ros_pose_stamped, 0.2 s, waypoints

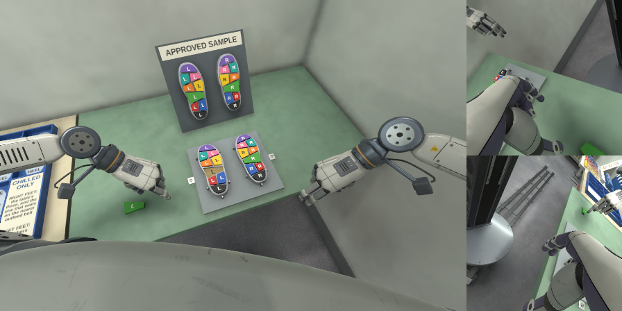R 365 -188 107, 0 1 -100, -49 87 1, 86, tips 15 -4 124, 24 98 126, 6 98 126, -10 40 66, -22 39 60. L 300 273 74, -1 -4 -100, 5 100 -4, 47, tips 15 -4 125, 15 -89 126, 7 -43 74, -10 -40 66, -22 -39 59. Base. Head 10 57. Camera 118 13 625, 53 9 -84, 17 -99 0
right_pose: {position: {x: 0.3647, y: -0.1875, z: 0.1071}, orientation: {x: -0.253, y: 0.968, z: 0.004, w: 0.000}}
right_gripper: {position: 0.0864}
right_thumb: {thumb_x: 0.0155, thumb_y: -0.0037, thumb_z: 0.1243}
right_index: {index_x: 0.0236, index_y: 0.0976, index_z: 0.1256}
right_middle: {middle_x: 0.0063, middle_y: 0.0978, middle_z: 0.1255}
right_ring: {ring_x: -0.0100, ring_y: 0.0405, ring_z: 0.0658}
right_little: {little_x: -0.0216, little_y: 0.0387, little_z: 0.0598}
left_pose: {position: {x: 0.3001, y: 0.2730, z: 0.0741}, orientation: {x: -0.025, y: -0.999, z: 0.021, w: 0.003}}
left_gripper: {position: 0.0470}
left_thumb: {thumb_x: 0.0148, thumb_y: -0.0041, thumb_z: 0.1246}
left_index: {index_x: 0.0146, index_y: -0.0890, index_z: 0.1255}
left_middle: {middle_x: 0.0066, middle_y: -0.0432, middle_z: 0.0739}
left_ring: {ring_x: -0.0100, ring_y: -0.0404, ring_z: 0.0661}
left_little: {little_x: -0.0217, little_y: -0.0395, little_z: 0.0593}
base: {forward: 0.0000, left: 0.0000, turn_left: 0.000}
head: {pan: 0.172, tilt: 1.001}

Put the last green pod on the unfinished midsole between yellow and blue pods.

right_pose: {position: {x: 0.3652, y: -0.1879, z: 0.1065}, orientation: {x: -0.253, y: 0.968, z: 0.004, w: 0.000}}
right_gripper: {position: 0.0866}
right_thumb: {thumb_x: 0.0155, thumb_y: -0.0042, thumb_z: 0.1243}
right_index: {index_x: 0.0235, index_y: 0.0978, index_z: 0.1256}
right_middle: {middle_x: 0.0063, middle_y: 0.0985, middle_z: 0.1254}
right_ring: {ring_x: -0.0100, ring_y: 0.0405, ring_z: 0.0659}
right_little: {little_x: -0.0214, little_y: 0.0391, little_z: 0.0595}
left_pose: {position: {x: 0.2814, y: 0.3226, z: 0.0698}, orientation: {x: 0.106, y: -0.994, z: 0.009, w: 0.003}}
left_gripper: {position: 0.0471}
left_thumb: {thumb_x: 0.0149, thumb_y: -0.0035, thumb_z: 0.1244}
left_index: {index_x: 0.0146, index_y: -0.0892, index_z: 0.1255}
left_middle: {middle_x: 0.0066, middle_y: -0.0435, middle_z: 0.0733}
left_ring: {ring_x: -0.0101, ring_y: -0.0405, ring_z: 0.0663}
left_little: {little_x: -0.0215, little_y: -0.0394, little_z: 0.0589}
